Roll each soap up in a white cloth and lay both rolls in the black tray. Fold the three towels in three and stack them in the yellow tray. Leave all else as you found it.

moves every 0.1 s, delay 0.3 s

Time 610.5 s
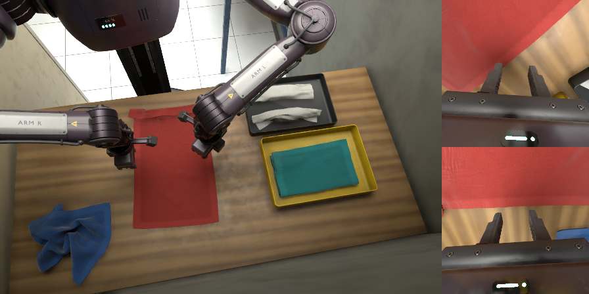C571 R444730319499600500515500401042e380628306 L504730327500600500555500584042e559633367

R502502490 L498502490500482500500
R502501491 L498502490500482500500
R502501491 L498502490500482500500
R503501491 L498502490500482500500
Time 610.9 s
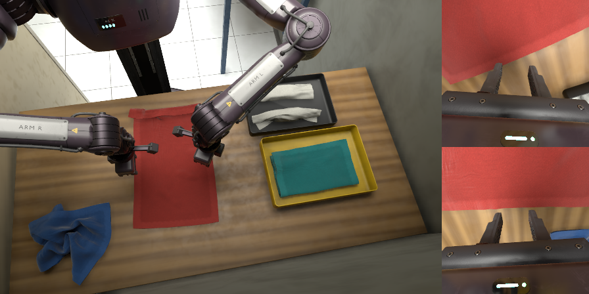C571 R445731314500600500515500401042e381628306 L503731322500600501529500596042e556636365

R502501491 L498501489500482500500
R502501492 L498501491500484500500
R501501493 L498501493499487499500
R501501495 L499501495499490499500
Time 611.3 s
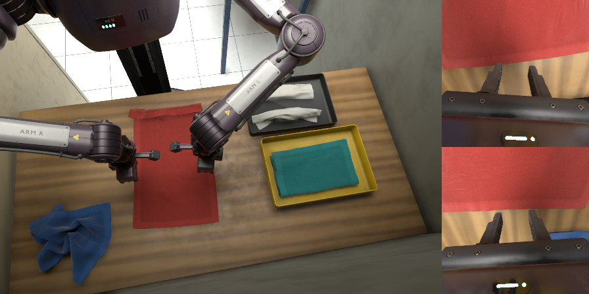C571 R446732309500600500515500401042e381628305 L502732316499600501501499600042e554638363

R500500498 L499500497500494500500
R500499500
hold
L500499502500500500500
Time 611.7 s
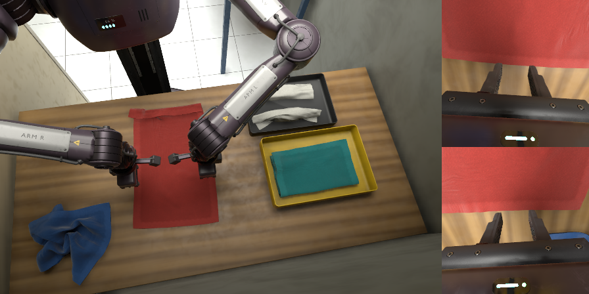C571 R447733306500600500515500401042e382628305 L502733314500600500486500599042e552639361

hold
R500500501500500500497 L500500501500500500497
R500502501 L500502500
R500506501 L500505500
R501511501500501500500 L499510500499501500500
R502515502e508505499 L499515500499502500500
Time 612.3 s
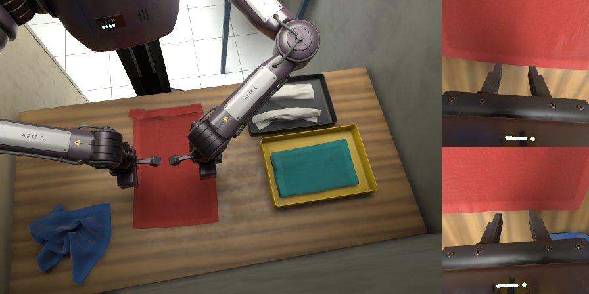C571 R447733306500600500515500401042e382629305 L502733313500600501485499599042e552640361

R502519503500502500500 L500519499500502500500
R503520502499502500500 L500520499500502500500
R502520502499502499500 L500519499500502500500e493506496
R502517502500502499500 L500516499499502500500
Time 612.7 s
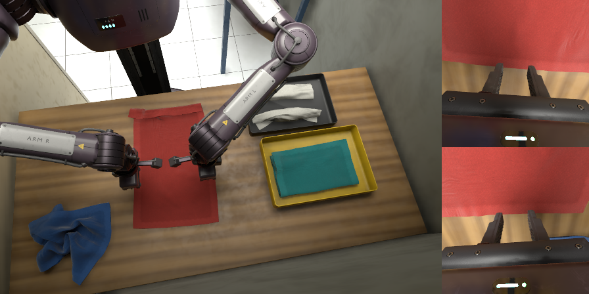C571 R448738307499600500514501401039e385632305 L502739313500600500487500599039e550643361

R501511502 L499511500
R500506502 L499507500
R500503501 L500503500
L500500501
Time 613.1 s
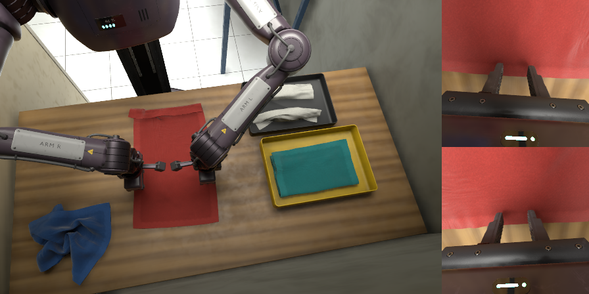C571 R449746307500600500511500401039e387636305 L502746312500600500490500599039e548645360

hold
hold
L500500500
R499500500500501500500
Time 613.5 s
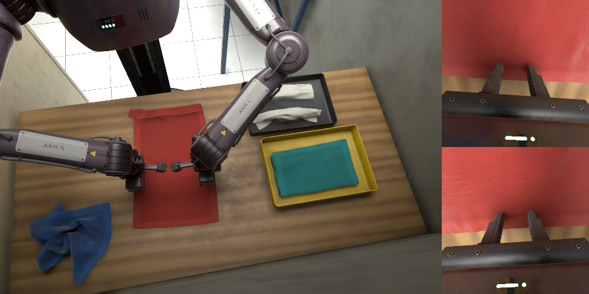C571 R449748307500600500510500401039e387637305 L502748312500600500490500599039e548646360

R499502500 L500502501500501499500
R500503501 L499504501
R500504501499500500500 L499504501
R500504501 L500503501
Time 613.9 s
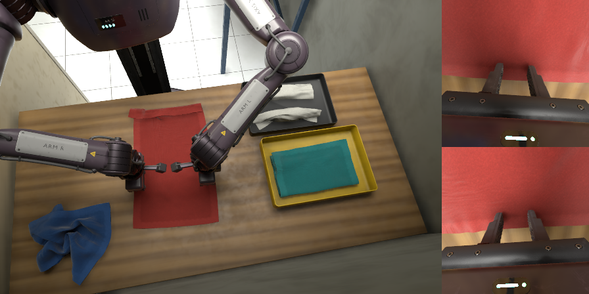C571 R449749307500600500510500400039e387637305 L502749312500600500490500600039e547646359

R500502501 L500503501
R500501501
L500500502
hold
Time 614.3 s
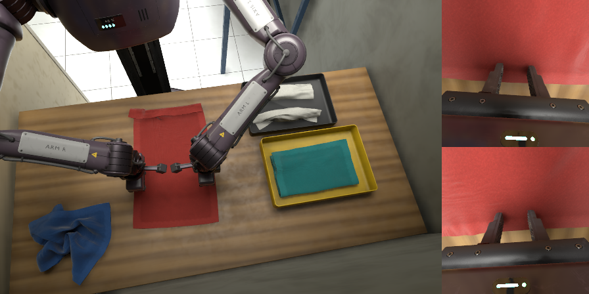C571 R449751307500600500510500400039e388638306 L502751312501600500491500600039e547647359

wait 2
L500500501
R500501501
R500502501 L500501501
R500502501
R500502501
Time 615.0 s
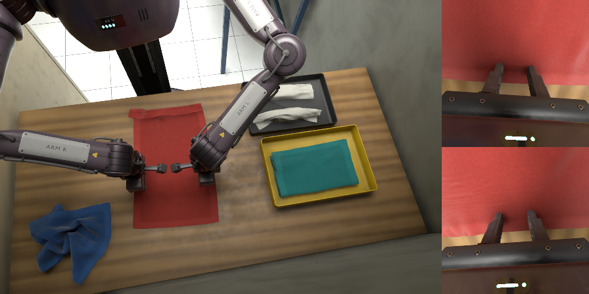C571 R449751307500600500510500400039e388639306 L502751312501600500491500600039e547647359

hold
hold
R500502501500500500497 L500500501501500500497
L500501501
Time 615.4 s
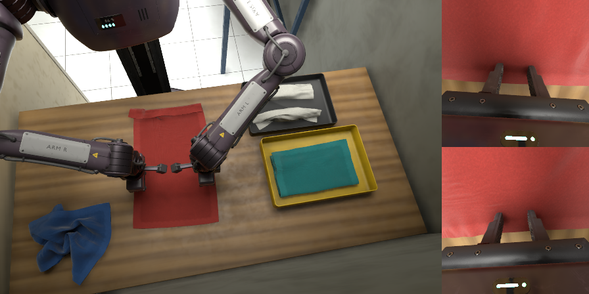C571 R449751307500600500510500400039e388639306 L502751312501600500491500600039e547647359

L500501501500500500500
R500501501 L500501501499500500497
R499501501500500500497
R500502501 L500501501500500500497
R499502501500500500497
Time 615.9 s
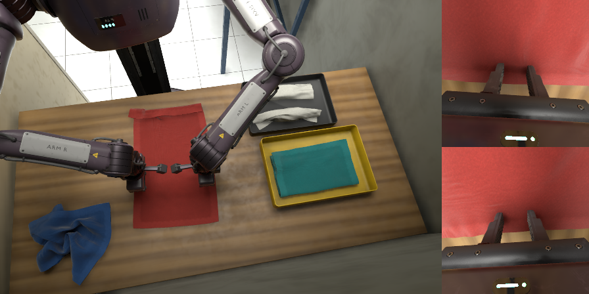C571 R449751307500600500510500400037e388639306 L502751312501600500491500600034e546647359

L500501501500500500497
R499502501500500500497
L500502501500500500497
R499502501500500500497
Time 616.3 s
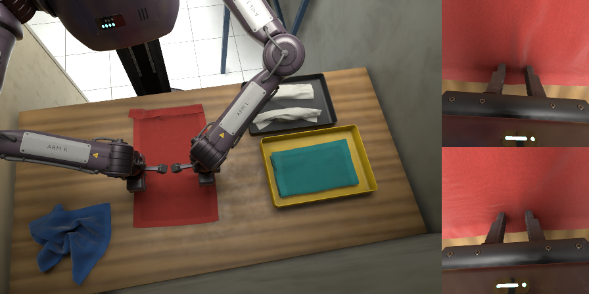C571 R449751307500600500510500400031e388639306 L502751312500600500491500600029e546648359

L500501501500500500497
R499502501500500500497
L500501501500500500497
R499502501500500500497
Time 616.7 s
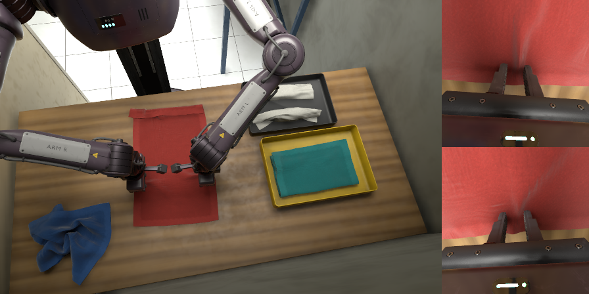C571 R449751307500600500510500400027e388639306 L502751312500600500491500600026e546648359

L500501501500500500497
R499502501500500500497
L500501501500500500497
R499502502500500500497
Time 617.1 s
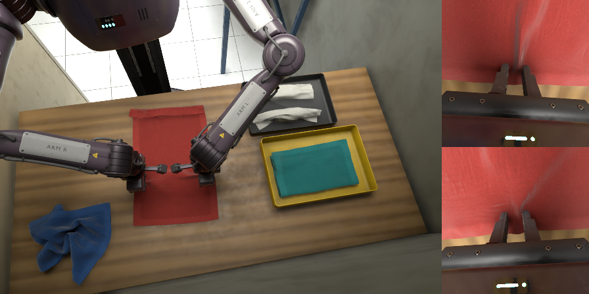C571 R449751307500600500510500400023e388639306 L502751312500600500491500600019e546648359

L500501501500500500497
R499502501500500501497
L500501501500500500497
R499502501500500500497
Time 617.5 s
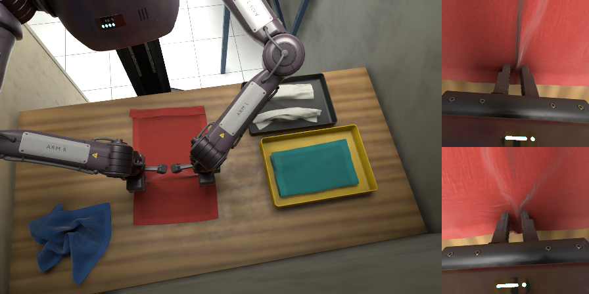C571 R449751307501600500510499400018e388639306 L502751312500600500491500600014e546648359

L500501501500500500497
R499502502500500500497
L500501501499500500497
R499503502500500500497
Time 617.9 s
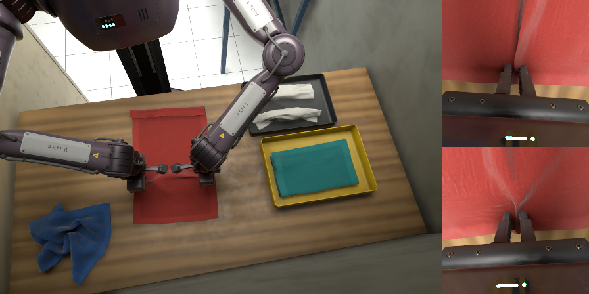C571 R449751307500600500510500400013e388639306 L501751312500600501491499600012e546648359

hold
R498502501
R498502501500500500497
L500502500500500500507
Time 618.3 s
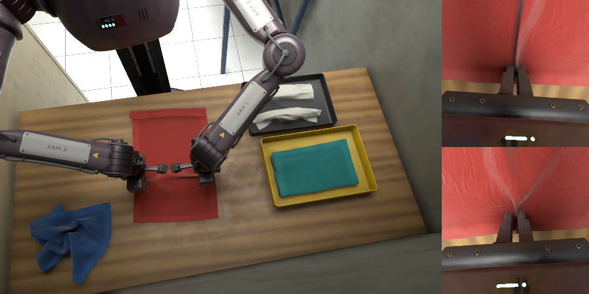C571 R449751307500600499509499400009e388639306 L501751312500600500491500600005e547648359

hold
L500501501
hold
R499502502501500501507
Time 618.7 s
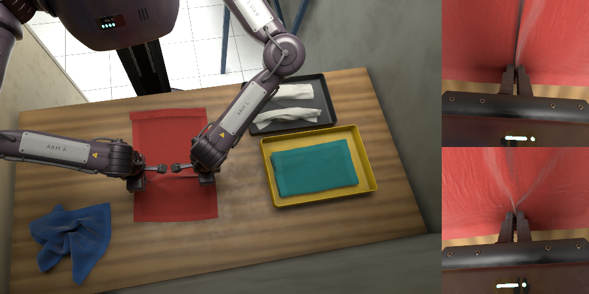C571 R449751307501600499509499400005e388639306 L501751312500600500491500600005e546648359

hold
R499502502500500500500
hold
hold
hold
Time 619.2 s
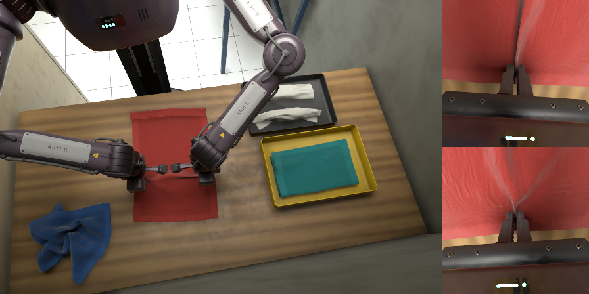C571 R449751307500600500509500400005e388639306 L501751312500600500491500600005e547648359

hold
R499502501500500500490 L500501500500500500490
hold
hold
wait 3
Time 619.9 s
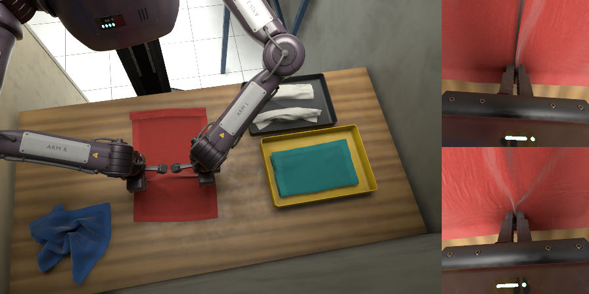C571 R449751307500600499509499400005e388639306 L501751312500600500491500600005e546648359

hold
R498497501 L500497501
R498491501500499500500 L500491501500499500500
R499481500500498500500 L500480502500498500500
R499471499501498501500 L499470503500498500500
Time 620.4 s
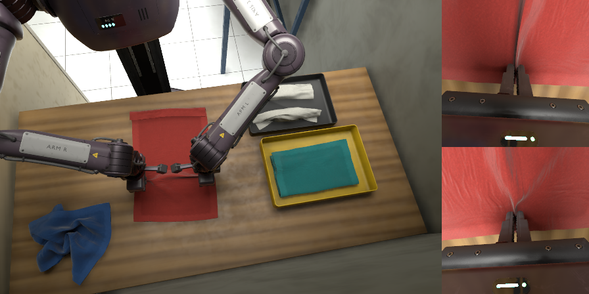C571 R449751307500600499509499400004e388639306 L501751312500600500491500600004e547647359

R499464499501498501500 L499463503500498500500
R500459498500497500500 L500460503500497499500e506476499
R500458495499497500500e495475499 L500458500499497499500e504465496
R500459493498497500500 L500459497498497499500e501462495
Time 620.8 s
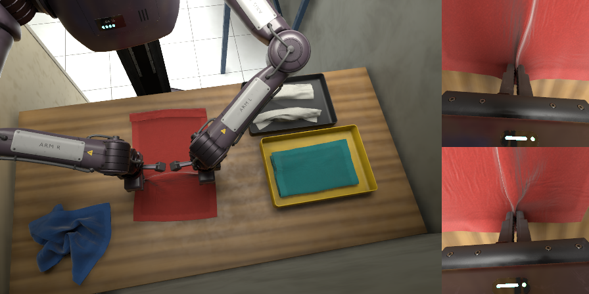C571 R449742306500600500512500401004e385633305 L501741312500600500488500599004e550642360

R501460490497497500500 L501459494497498499500e501461498
R502460488497498499500 L502460493497498499500e498461499
R503460488496498499500 L503460491496497499500e496462500
R503461487496498499500e500472504 L503461490496497499500e495462503
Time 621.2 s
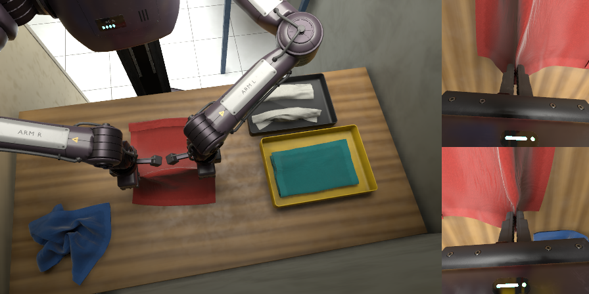C571 R449723303501600498516498401004e381622306 L501723311501600497484503599004e552626360

R503460486495498499500e501466506 L503460490496498499500e496469504
R503461486495497499500e502467508 L503461490495498499500e496473505
R503462484495498499500e501473508 L504462487495498499500e494473505
R504464481495498499500e503475509 L505464485495498498500e494478504
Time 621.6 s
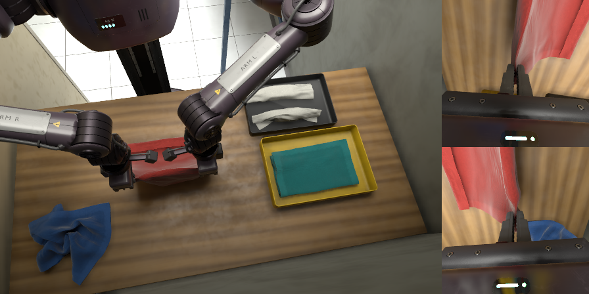C571 R450706297503600492519491402004e380609308 L503705307503600491481509598004e551610361

R505465478494498499500e505474509 L505465482494498498500e495484503
R506467476493498499500e505479508 L506467479493498498500e493481503
R507468475493499499500 L507468478493499498500e490478504
R507468475493499499500 L507468478493499498500e490482503
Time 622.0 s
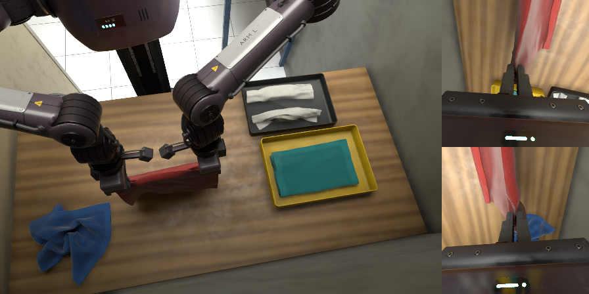C571 R452689289504599484522484404004e380596312 L504689300505599484478517596004e549599364

R508472473492499498500 L507472476493499499500e492489500
R508478471492499498500 L508478473493499499500
R508485471493499499500 L508486473493499498500
R507492474494500499500 L508492475494499498500
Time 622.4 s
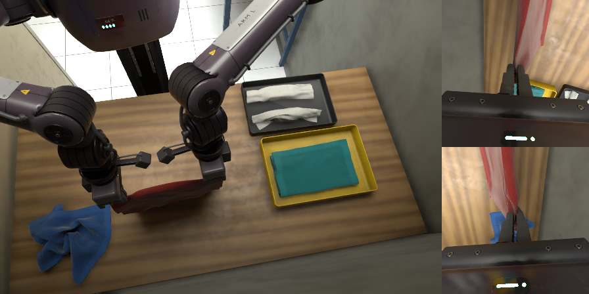C571 R455675277506597475524474406004e381591315 L507675290507596474477527593004e545591366

R505497481496500499500 L506496481495500498500
R503498488497500499500 L503498489497500499500
R501498496 L501499497
hold
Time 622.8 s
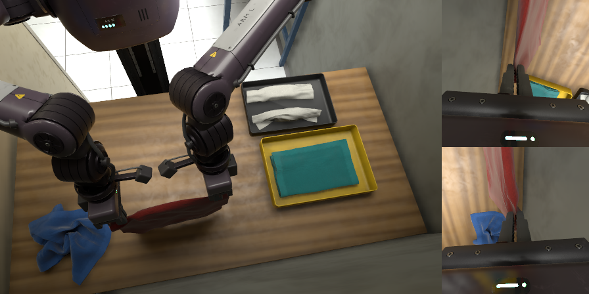C571 R458670265508594466524465409004e385590314 L510669278509594466476535590004e543591364

L500499502
hold
hold
hold
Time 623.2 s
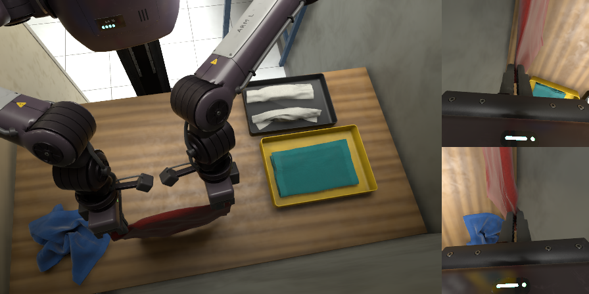C571 R459670262509593464524463410004e385590314 L510669275509593464477537590004e542591363

hold
hold
hold
hold
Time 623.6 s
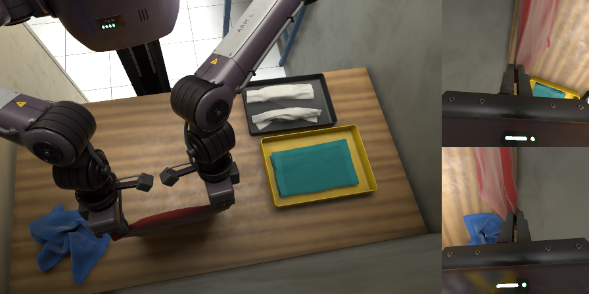C571 R459670262509593464524463410004e385591314 L511669275509593464477537590004e542591363

hold
hold
hold
L500499502
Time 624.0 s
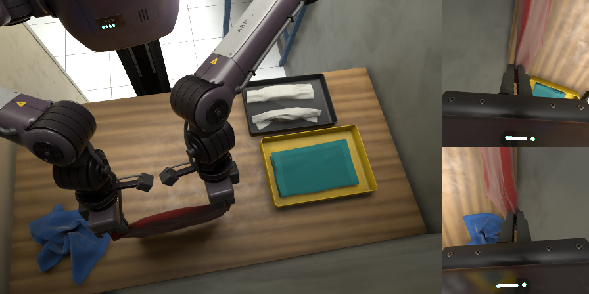C571 R459670262509593464524463410004e385591314 L511669275509593464477537590004e542591363

hold
hold
hold
hold
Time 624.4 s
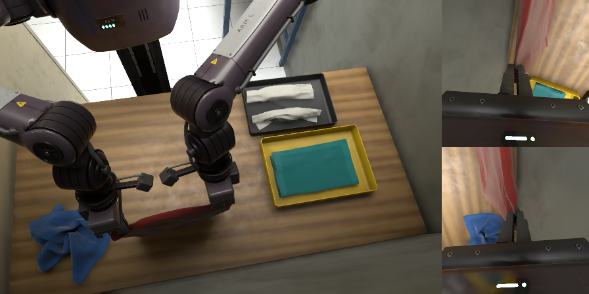C571 R459670262509593464524463410004e385591314 L511669276509593464477537590004e542591363

hold
hold
hold
hold
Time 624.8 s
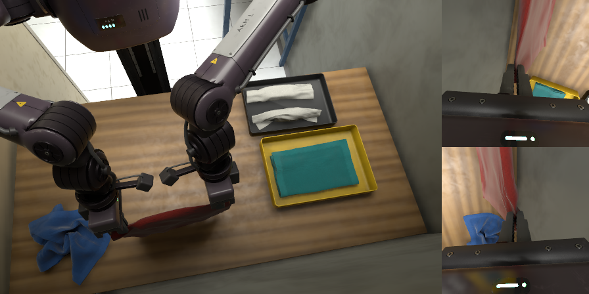C571 R459670262509593464524463410004e385591314 L511669276509593464477537590004e542591363

hold
hold
hold
hold
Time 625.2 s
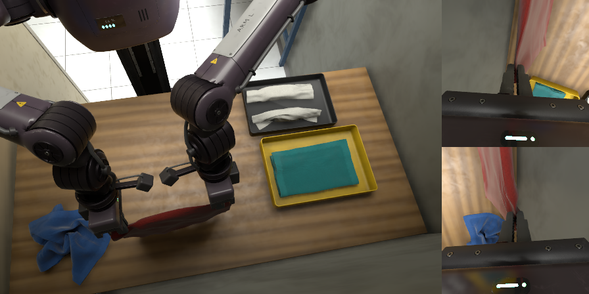C571 R459670262509593464524463410004e385591314 L511669276509593464477537590004e542591363

hold
hold
hold
hold
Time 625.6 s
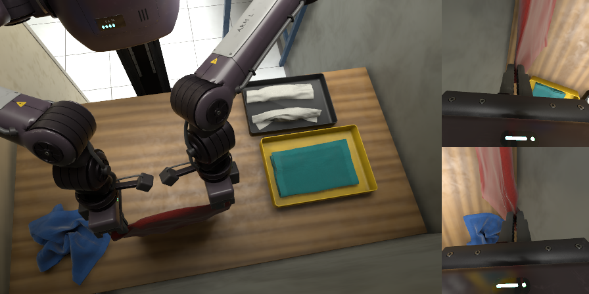C571 R459670262509593464524463410004e385591314 L511669276509593464477537590004e542591363

hold
hold
hold
hold
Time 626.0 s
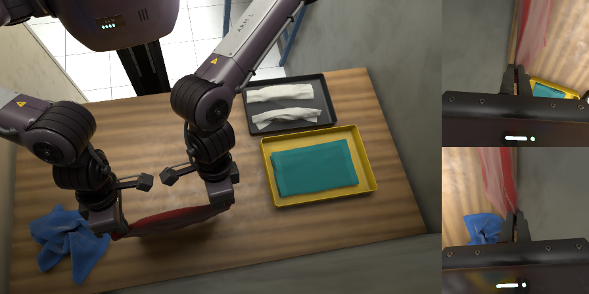C571 R459670262509593464524463410004e385591314 L511669276509593464477537590004e542591363

hold
hold
R499502504 L500502504
R498505507500500500500 L499506507
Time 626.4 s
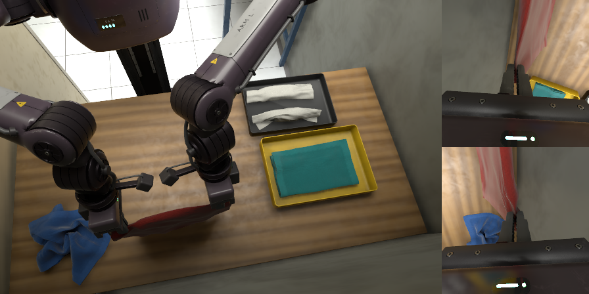C571 R459670262509593464524463410004e385591314 L511669276509593464477537590004e542591363

R497511511501500500500 L497512511501500500500
R496516515502500500500 L496517516502500501500
R495521520502500501500e499506497 L495520521502500501500
R494522524503500501500e499505498 L493522525503500501500
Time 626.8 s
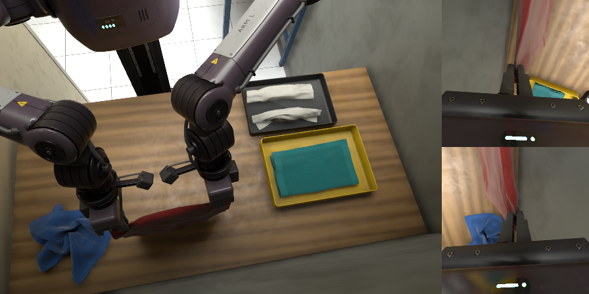C571 R458672265509593465524464410004e384592314 L510672278509593465477536590004e544592363

R493522528504500501500 L493523528504500501500
R491522530505500501500 L492523529505500501500e504506500
R491522530504500501500 L492522530505500501500
R491523529504500501500 L491523530504500501500
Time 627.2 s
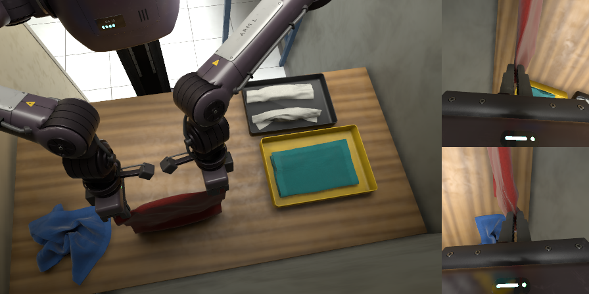C571 R456682275508595470524469408004e382594313 L507682288508595470476531592004e547596365

R492523529503500501500 L492523530503500501500
R492523530502500501500 L493523529
R492523530 L493523529
R492524529e502508496 L492523529e503508499
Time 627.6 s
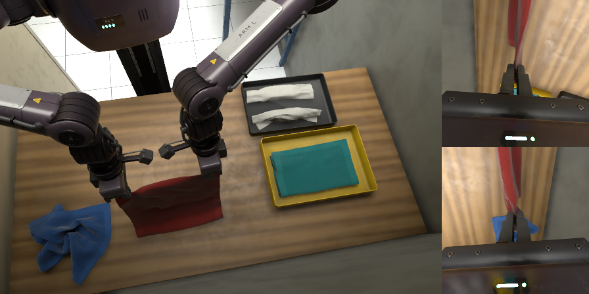C571 R453693287507597475524474406004e379598311 L504693301506597475476526594004e550599365

R492524529 L492524529
R491523529 L492524529
R491524529 L492524529
R492524528 L492523529
